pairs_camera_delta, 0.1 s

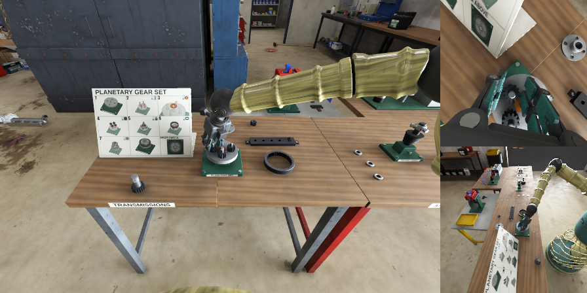R -34 -17 784, -19 50 84, 86 -33 39, 38. Base. Camera 1449, 0 -77 -64

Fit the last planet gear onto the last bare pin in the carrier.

position x=+1 y=-17 z=-13 rotation rx=-0.1 ry=+0.1 rz=-0.1 | base forward=+0 left=+0 turn_left=+0.0
